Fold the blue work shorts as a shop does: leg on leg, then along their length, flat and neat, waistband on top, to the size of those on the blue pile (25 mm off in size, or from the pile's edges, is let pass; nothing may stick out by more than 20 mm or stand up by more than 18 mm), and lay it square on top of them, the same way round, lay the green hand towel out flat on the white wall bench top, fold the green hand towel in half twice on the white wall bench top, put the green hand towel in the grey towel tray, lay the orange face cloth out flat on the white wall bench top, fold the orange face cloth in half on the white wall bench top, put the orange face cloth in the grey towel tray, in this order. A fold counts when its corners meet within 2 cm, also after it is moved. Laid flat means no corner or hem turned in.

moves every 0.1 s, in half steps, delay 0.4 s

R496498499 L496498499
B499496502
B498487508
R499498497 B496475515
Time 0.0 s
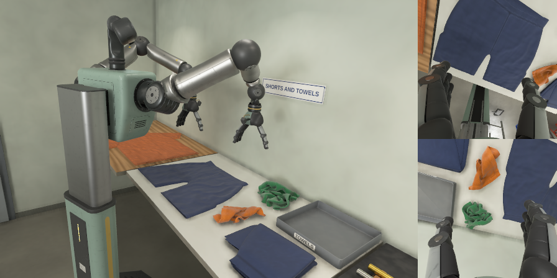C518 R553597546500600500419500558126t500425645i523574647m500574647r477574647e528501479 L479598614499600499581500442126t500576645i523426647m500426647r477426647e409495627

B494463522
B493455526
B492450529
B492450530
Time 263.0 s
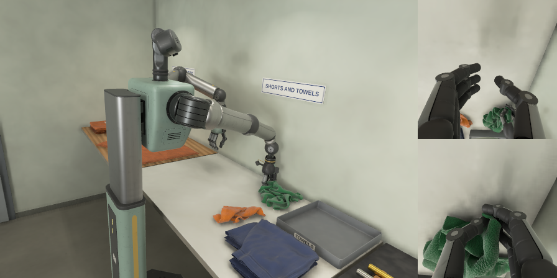C518 R592678598500600500570500571000t500496642i523500643m500512647r477500643e547576546 L521635641500600501583500555025t500523645i523479646m500480647r477479647e458533663

R495470492500496500500
R493468491500492500500r500499499
R493466491500488500500
R493466489500486500500
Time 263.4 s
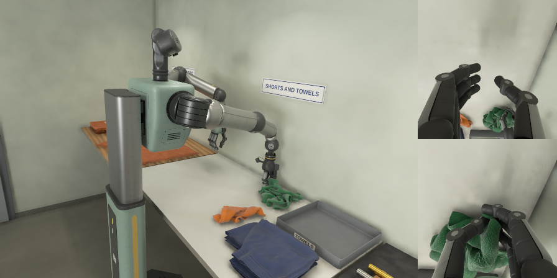C518 R592673597500600500570500571000t500496642i523499643m500512647r477500643e553572541 L521635641500600501583500555025t500523645i523479646m500480647r477479647e458533663

R495464490500486500500
R493464489499484502500
R493464489499484502500
R493462489500482500500
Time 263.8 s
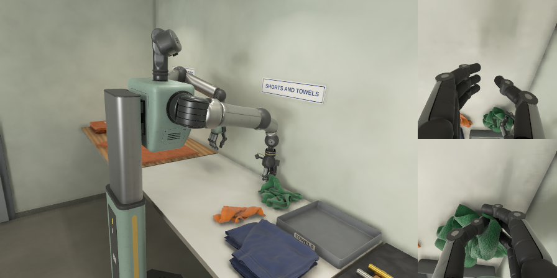C518 R591667596500600500565499576000t500496641i523499643m500512647r477499642e558567536 L521635641500600501583500555025t500523645i523479646m500480647r477479647e458533663

R493460489500480500500e508466490
R492460487500480500500e509458493
R493460489499478497500e506462496
R493460489499476497500
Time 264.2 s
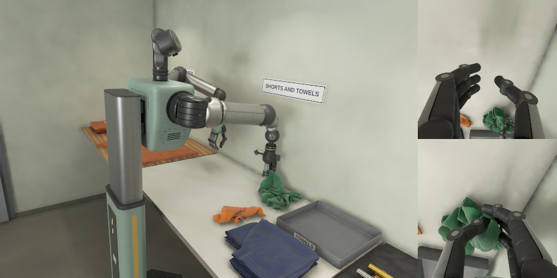C518 R590659595500600500556500583000t500496641i523499643m500512647r477499642e561561532 L521635641500600501583500555025t500523645i523479646m500480647r477479647e458533663

R490462492499472496500
R490462492501470492500
R488464491500468489500m500485495
R489466494500466489500
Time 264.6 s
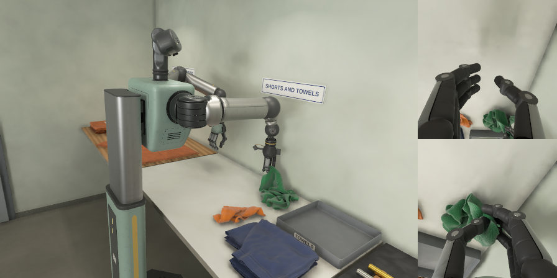C518 R589650593501600500541499591000t500496641i523499643m500512647r477499642e564552528 L521635641500600501583500555025t500523645i523479646m500480647r477479647e458533663

R489468494501468492500
R489468494501468492500i500499500
R491468495502468490500
R489470496500468489500e499472491
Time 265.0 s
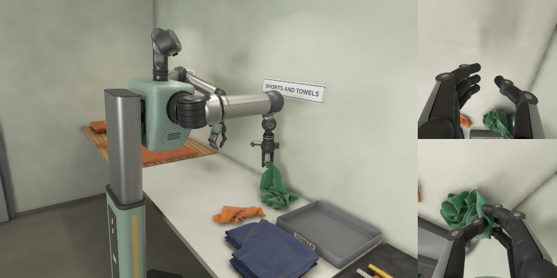C518 R587643592508600501519497598000t500496641i523499643m500512647r477499642e566546524 L521635641500600501583500555025t500523645i523479646m500480647r477479647e458533663

R489470496500470489500e497468490
R489470496502468490500
R489470494501468492500
R489470496501468492500
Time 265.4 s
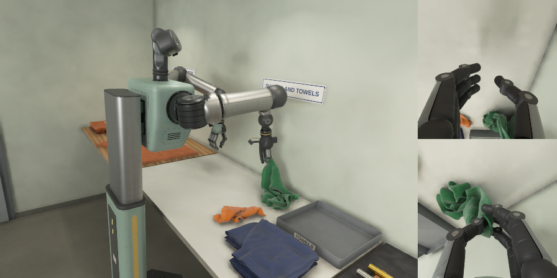C518 R585636591514599505494496600000t500496641i523499643m500512648r477499642e567540519 L521635641500600501583500555025t500523645i523479646m500480647r477479647e458533663

R491470497500468489500
R489470496500468489500
R489468496500470489500
R489468496500470489500
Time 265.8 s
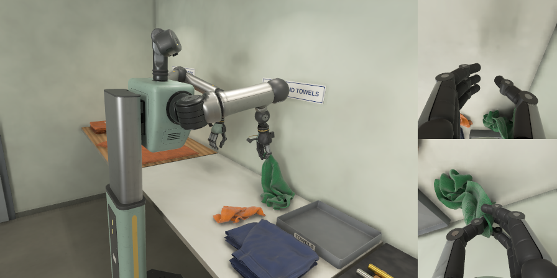C518 R583630591520597510469497595000t500496641i523498643m500512648r477499642e567533516 L521635641500600501583500555025t500523645i523479646m500480647r477479647e458533663

R486468497498470489500
R486466497497472486500
R485466499495474485500e488470504
R485466501493474485500e487468508
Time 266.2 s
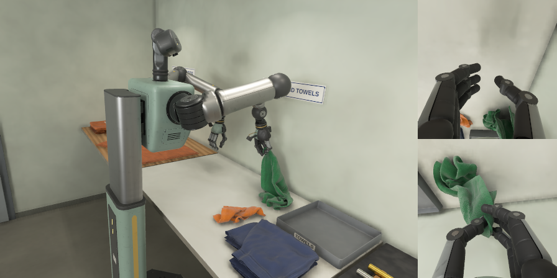C518 R581623590526596515447501585000t500497641i523498643m500512648r477499642e566528512 L521635641500600501583500555025t500523645i523479646m500480647r477479647e458533663

R484466503495474483500e487472506
R483466500495472483500
R484466498495472485500
R485466501495474485500
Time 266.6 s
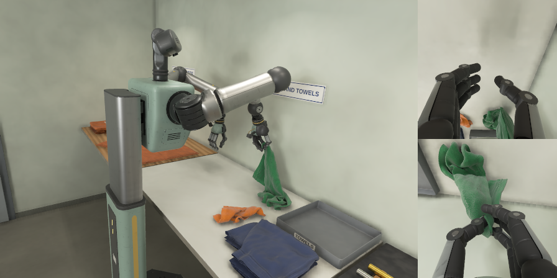C518 R579616590532593518431510572000t500497641i523498643m500512648r477499642e565522510 L521635641500600501583500555025t500523645i523479646m500480647r477479647e458533663

R484466503495474483500
R482468502495474483500
R482466502495472485500
R483466500495474485500
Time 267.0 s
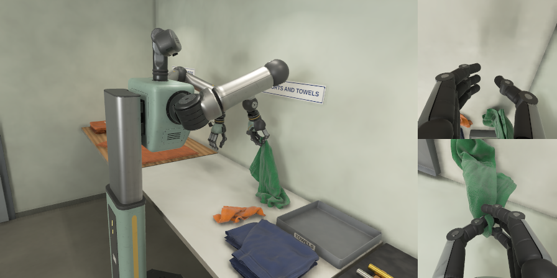C518 R575609591539590522419521555000t500497641i523498643m500512648r477499642e562515510 L521635641500600501583500555025t500523645i523479646m500480647r477479647e458533663

R485466501493474483500
R485468501493474483500
R483468500492476480500e481474506
R483468500490478480500e476472515
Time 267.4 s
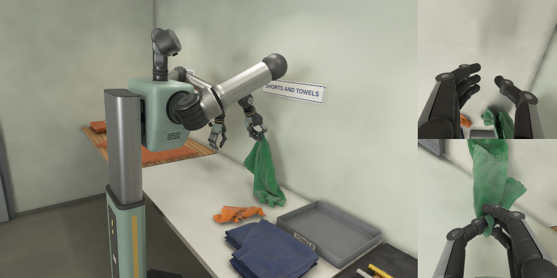C518 R572601592545585528413534535000t500497641i523498643m500513648r477499642e559509508 L521635641500600501583500555025t500523645i523479646m500480647r477479647e458533663

R483468500489480477500e475474516
R483468500489480477500e475476516
R483470500489480477500e478476513
R485472501490480480500e479478511
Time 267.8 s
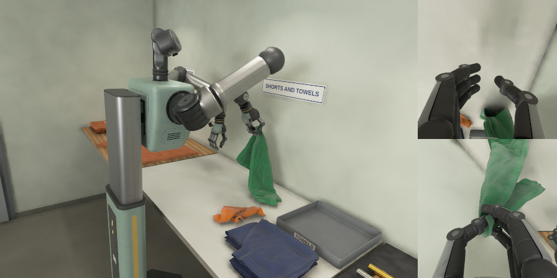C518 R569594593551580532414549516000t500497641i523498643m500513648r477499642e555503509 L521635641500600501583500555025t500523645i523479646m500480647r477479647e458533663

R485472499492480480500
R485474499492482480500
R485474499492484482500e471474511
R487476500493486485500t500510495e463466508
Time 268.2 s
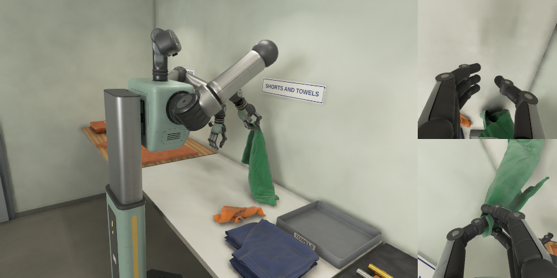C518 R566588593558574534422562500000t500497641i523498643m500513648r477499642e551499512 L521635641500600501583500555025t500523645i523479646m500480647r477479647e458533663

R489478500493486485500e468472506
R490480498495486485500
R490482498494488487500t500510495m500484494r500499500
R492484497493490489500
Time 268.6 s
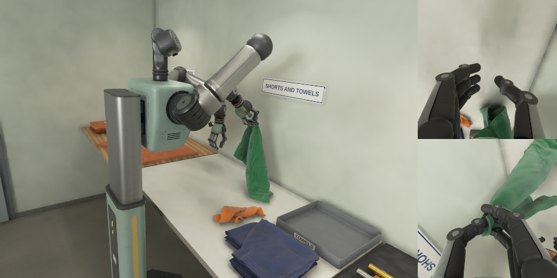C518 R563582594564567538433573485000t500497641i523498643m500513648r477499642e543491514 L521635641500600501583500555025t500523645i523479646m500480647r477479647e458533663

R492486497495490490500i500499500
R492486497497492490500t500510494
R492488497498494493500r500499500
R492490497498494493500
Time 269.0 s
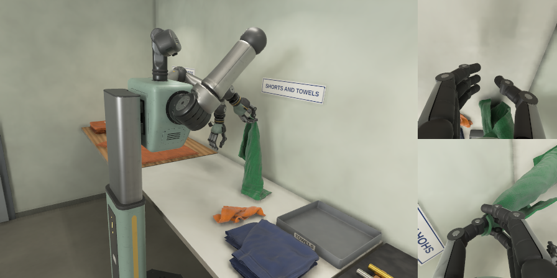C518 R561579594566563541441578476000t500498641i523498643m500513648r477499642e539488514 L521635641500600501583500555025t500523645i523479646m500480647r477479647e458533663

R494492498498494495500m500483494
R496494499498496495500t500511494
R499494497499498497500r500499500
R499496497
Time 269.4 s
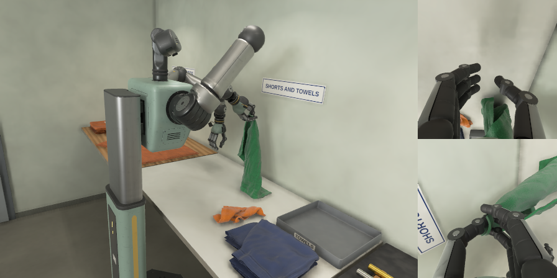C518 R560577594568559543448580471000t500498641i523498643m500513648r477499643e537487514 L521635641500600501583500555025t500523645i523479646m500480647r477479647e458533663

hold
Ri500499500
hold
hold
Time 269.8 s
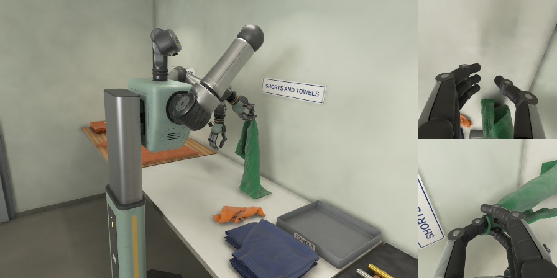C518 R560575595568558544451581468000t500498642i523498643m500513648r477498643e536486514 L521635641500600501583500555025t500523645i523479646m500480647r477479647e458533663

Rr500498500
hold
R500500500
Rm500483493r500499499
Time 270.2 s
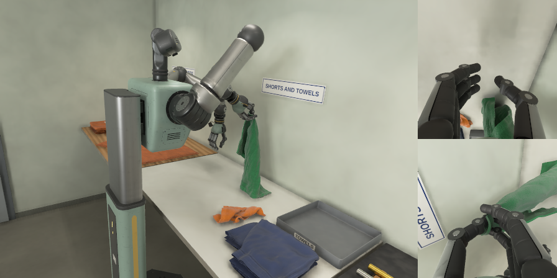C518 R560576595568558544451581468000t500498642i523497643m500513648r477498643e537486514 L521635641500600501583500555025t500523645i523479646m500480647r477479647e458533663

hold
R499498497
hold
hold
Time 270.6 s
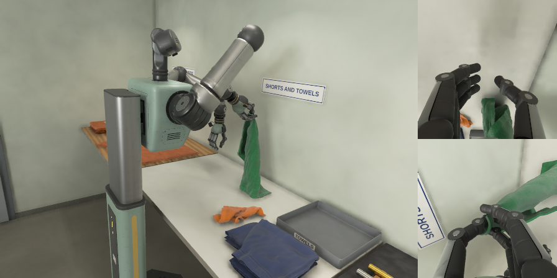C518 R560576595568558544451581468000t500498642i523497643m500513648r477497643e537486514 L521635641500600501583500555025t500523645i523479646m500480647r477479647e458533663

R499498497
hold
hold
hold
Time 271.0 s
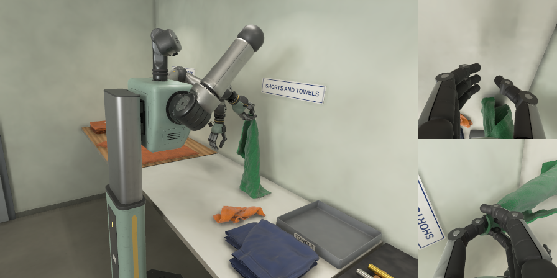C518 R560576595568558544451581468000t500498642i523497643m500513648r477497643e537486514 L521635641500600501583500555025t500523645i523479646m500480647r477479647e458533663

hold
hold
hold
hold
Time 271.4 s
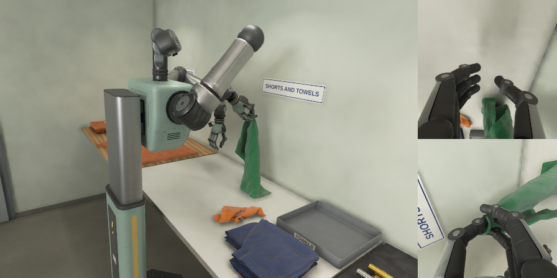C518 R560576595568558544451581468000t500498642i523497643m500513648r477497643e537486514 L521635641500600501583500555025t500523645i523479646m500480647r477479647e458533663

hold
hold
hold
hold
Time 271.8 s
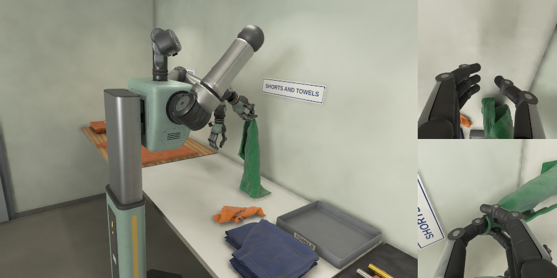C518 R560576595568558544451581468000t500498642i523497643m500513648r477497643e537486514 L521635641500600501583500555025t500523645i523479646m500480647r477479647e458533663

hold
hold
hold
R499496497 L499496497
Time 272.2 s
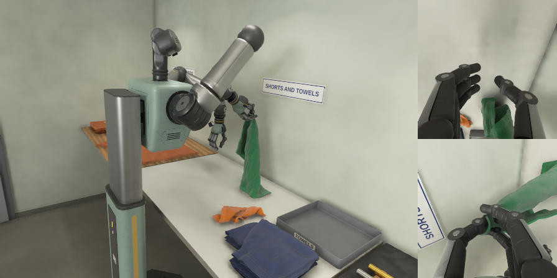C518 R560576595568558544451581468000t500498642i523497643m500513648r477497643e537486514 L521635641500600501583500555025t500523645i523479646m500480647r477479647e458533663

R499488497e500492500 L499488497e503492499
R499476497e499478502 L499474497e503478499
R498462495e502466501 L499462497e503466499
R498452495e503460497 L499452497e503458499
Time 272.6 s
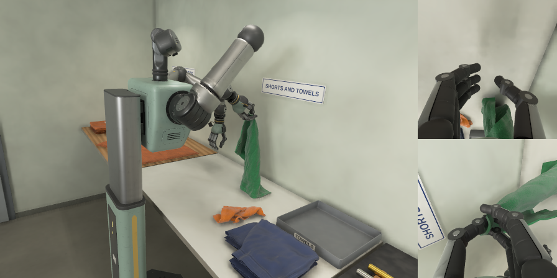C518 R560576595568558544451581468000t500498642i523497643m500513648r477497643e537486514 L521635641500600501583500555025t500523645i523479646m500480647r477479647e458533663

R497448497e504458495 L499448497e503456499
R499452497e503460497 L499452497e503458499
R499456497e504462499 L499456497e503460499
R499458497e504462501 L499458497e503460499
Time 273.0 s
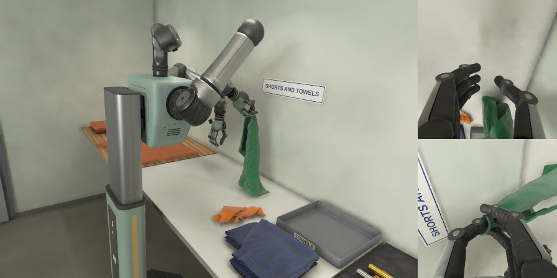C518 R560568595568558544451581468000t500498642i523497643m500513648r477497643e536479514 L521627641500600501583500555025t500523645i523479646m500480647r477479647e457525663

R499460497e504464501 L499460497e504462499
R499460497e504464501 L499460497e504462499
R498462495e503466503 L499462497e504464499
R498460495e504464501 L499460497e503462499
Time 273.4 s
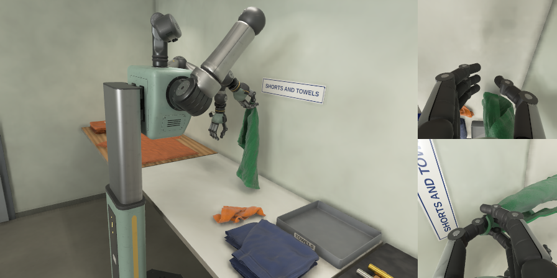C518 R560559595568558544451581468000t500498642i523497643m500513648r477497643e536472513 L521618641500600501583500555025t500523645i523479646m500480647r477479647e457518663

R499460497e504464501 L499460497e504462499
R499460497e503464503 L499460497e504462499
R499468497e505466508 L499468497e506468500
R497482497e505478510 L499482497e506480500
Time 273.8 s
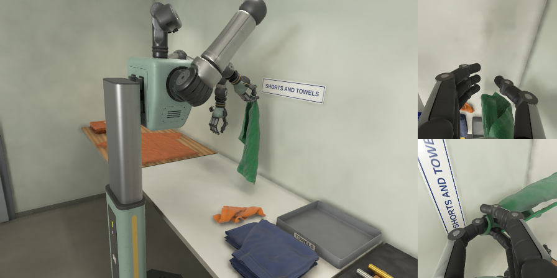C518 R560551595568558544451581468000t500498642i523497643m500513648r477497643e536463513 L521610641500600501583500555025t500523645i523479646m500480647r477479647e457509663

hold
hold
L499496497
hold
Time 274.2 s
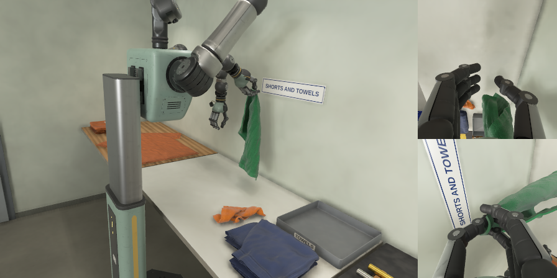C518 R560543595568558544451581468000t500498642i523497643m500513648r477497643e536455514 L521603641500600501583500555025t500523645i523479646m500480647r477479647e458501663

R499496496
hold
hold
R501498498
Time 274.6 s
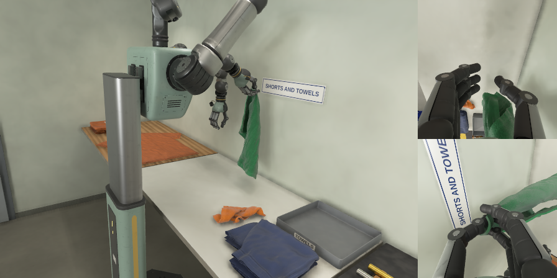C518 R560543595568558544451581468000t500498642i523497643m500513648r477497643e536453515 L521603641500600501583500555025t500523645i523479646m500480647r477479647e458500663

R503498497 B499501500
R504498495 B497502500
R503498497 B497502500
R503496497 B497503500
